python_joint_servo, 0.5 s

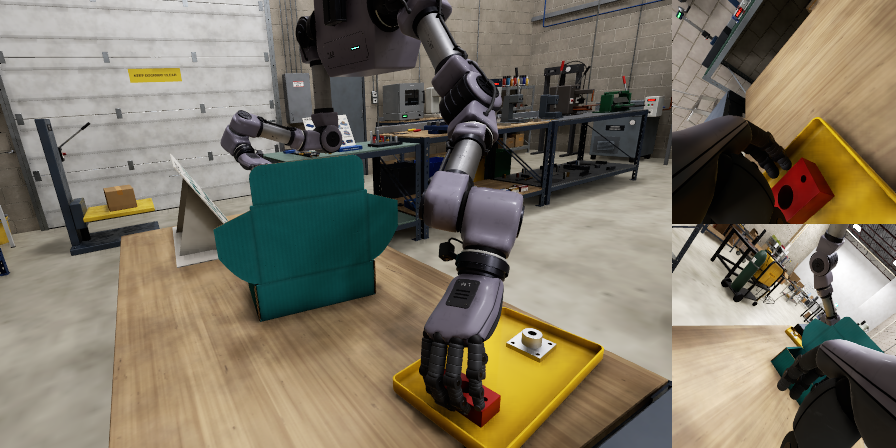R joints -6 -3 116 54 -108 -88, 328 -94 144, 8 30 -95, -25 93 27, 65, tips 15 7 125, 24 87 126, 5 87 126, -14 87 121, -37 88 109. L joints 8 41 50 53 -29 -35, 414 689 31, -1 24 -97, -100 -5 0, 56, tips 15 -11 124, 24 -82 125, 5 -83 125, -14 -83 122, -35 -82 109. Torso joints 597. Base. Camera 749 940 378, -51 -80 -30, -83 55 -7
right.servo_j([-0.101, -0.052, 2.026, 0.934, -1.879, -1.539])
right.gripper.move(0.065)
right.move_thumb(0.015, 0.007, 0.125)
right.move_index(0.024, 0.087, 0.126)
right.move_middle(0.005, 0.087, 0.126)
right.move_ring(-0.014, 0.087, 0.121)
right.move_little(-0.037, 0.088, 0.109)
left.servo_j([0.142, 0.721, 0.866, 0.927, -0.512, -0.611])
left.gripper.move(0.056)
left.move_thumb(0.015, -0.011, 0.124)
left.move_index(0.024, -0.082, 0.125)
left.move_middle(0.005, -0.083, 0.125)
left.move_ring(-0.014, -0.083, 0.122)
left.move_little(-0.035, -0.082, 0.109)
torso.move(0.597)
base.move(0.000, 0.000, 0.000)

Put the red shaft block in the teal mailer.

right.move_index(0.024, 0.086, 0.126)
right.move_little(-0.037, 0.089, 0.109)
left.servo_j([0.170, 0.710, 0.822, 0.945, -0.503, -0.656])
left.gripper.move(0.044)
left.move_thumb(0.015, -0.018, 0.124)
left.move_index(0.023, -0.075, 0.125)
left.move_middle(0.005, -0.076, 0.125)
left.move_ring(-0.014, -0.076, 0.122)
left.move_little(-0.034, -0.076, 0.109)
